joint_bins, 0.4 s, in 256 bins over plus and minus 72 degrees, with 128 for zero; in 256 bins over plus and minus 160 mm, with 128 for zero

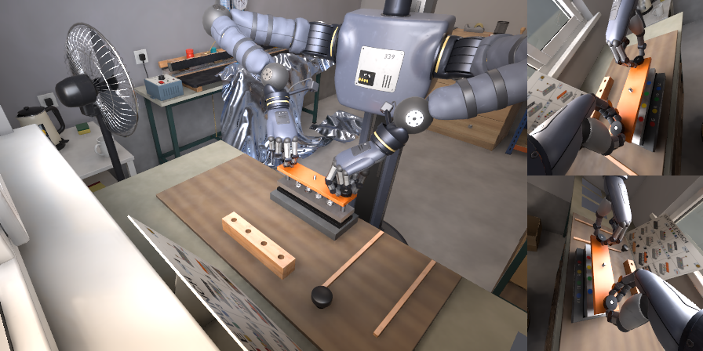R joints 109 50 -119 128 65 -41 45, 445 -103 137, -1 0 -100, 70 71 0, 21, tips 14 28 124, 24 66 125, 5 63 124, -10 42 56, -22 41 51. L joints 116 41 -128 117 85 -28 22, 477 83 136, -1 1 -100, -55 83 1, 23, tips 15 -28 124, 24 -64 125, 6 -66 125, -10 -43 56, -22 -42 51. Torso joints 645. Base. Camera 1083 280 596, -67 -48 -57, -58 81 -1

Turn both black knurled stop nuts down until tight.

122 120 135 136 107 93 187 17 128 129 127 128 128 128 128 127 128 127 129 127 128 128 128 99 135 164 112 168 99 45 20 129 123 127 128 130 127 128 130 127 128 128 128 128 128 128 128 128 128 128
